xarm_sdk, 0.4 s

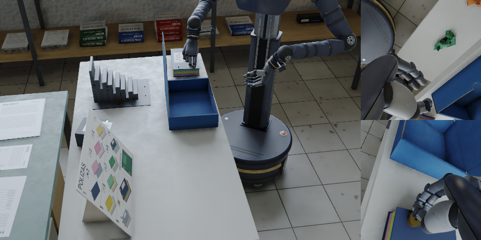R 292 -280 867, -1 0 -100, 98 21 -1, 0, tips 24 50 117, 22 58 124, 6 52 120, -10 42 56, -22 42 51. L 390 42 916, 33 -92 -21, 7 -20 98, 24, tips 15 -28 124, 21 -66 125, 4 -66 125, -12 -67 122, -28 -69 109. Base. Camera 2092 493 2046, -71 -34 -62, -42 91 -2
right.set_servo_cartesian([292.1, -279.6, 866.5, -179.6, 0.0, 102.0])
right.set_gripper_position(0)
right.move_thumb(24.3, 50.5, 117.3)
right.move_index(22.1, 57.9, 123.6)
right.move_middle(5.7, 52.0, 120.1)
right.move_ring(-10.1, 42.5, 56.2)
right.move_little(-21.7, 41.6, 51.2)
left.set_servo_cartesian([389.6, 41.6, 915.5, 102.1, -0.1, 19.6])
left.set_gripper_position(210)
left.move_thumb(15.3, -27.6, 123.9)
left.move_index(20.8, -66.4, 125.1)
left.move_middle(3.9, -66.4, 125.3)
left.move_ring(-12.3, -66.6, 121.9)
left.move_little(-27.9, -69.2, 108.7)
base.move(0.0, 0.0, 0.0)

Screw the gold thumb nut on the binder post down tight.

right.set_servo_cartesian([290.6, -278.8, 880.6, -179.4, 0.0, 102.0])
right.move_thumb(18.9, 59.5, 113.5)
right.move_index(21.3, 46.7, 119.4)
right.move_middle(5.6, 48.5, 119.4)
right.move_ring(-10.2, 42.8, 56.0)
right.move_little(-21.2, 41.5, 51.2)
left.set_servo_cartesian([389.4, 41.7, 915.6, 102.1, -0.1, 19.6])
left.set_gripper_position(212)
left.move_thumb(15.4, -27.4, 124.0)
left.move_index(20.7, -66.5, 125.1)
left.move_ring(-12.2, -66.6, 121.8)
left.move_little(-28.0, -69.2, 108.7)
base.move(-0.1, -0.2, 0.0)
